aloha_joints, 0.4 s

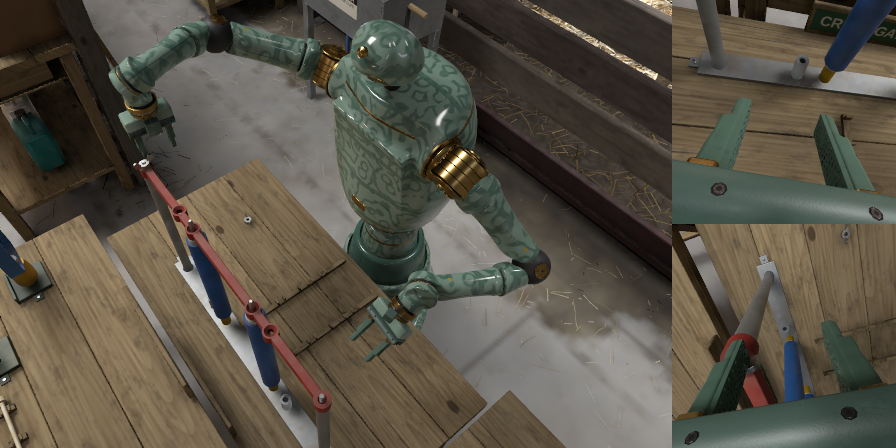R joints 124 37 -104 68 153 -125 -12, 563 -291 511, -1 -1 -100, -100 7 1, 61. L joints -23 43 6 135 35 -58 -138, 407 332 226, 78 -7 -62, -10 -100 0, 54. Torso joints 329. Base. Camera 779 697 1443, -36 -46 -81, -79 61 1
[-0.404, 0.750, 0.103, 2.359, 0.603, -1.012, -2.407, 0.49, 2.164, 0.644, -1.822, 1.190, 2.664, -2.187, -0.209, 0.56, 0.329, 0.000, 0.000, 0.000]

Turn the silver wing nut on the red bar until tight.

[-0.404, 0.750, 0.104, 2.358, 0.603, -1.011, -2.407, 0.49, 2.162, 0.578, -1.821, 1.186, 2.679, -2.165, -0.164, 0.55, 0.329, 0.000, 0.000, 0.000]
